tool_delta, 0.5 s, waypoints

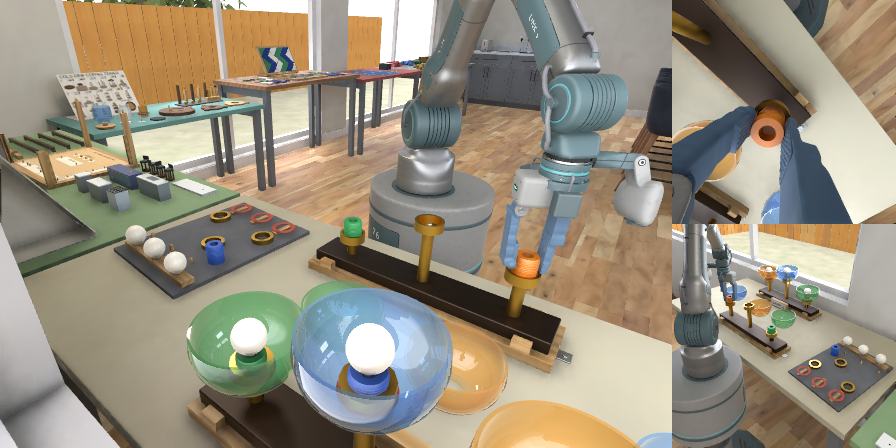R 328 334 547, 0 100 0, 99 0 -14, 36. Base. Camera 484, 0 44 90, 100 -1 0

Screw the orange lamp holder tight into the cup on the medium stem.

R493498500499499545491 B500500500
